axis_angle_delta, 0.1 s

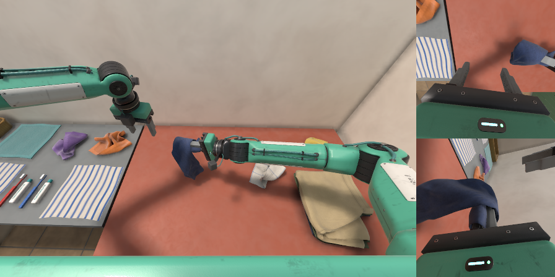R 561 77 1051, 34 90 -28, 9 27 96, 4. L 551 232 1145, 10 -2 -99, -19 -98 0, 69. Base. Head 0 48. Camera 135 1 1570, 67 0 -75, 0 -100 0

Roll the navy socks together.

right position: 0.0 0.0 -0.1; rotation: 0.03 0.97 -0.22 14.7; gripper: 0.0
left position: 0.0 0.0 0.0
base: 0.0 0.0 0.0
head: -0.1 0.0
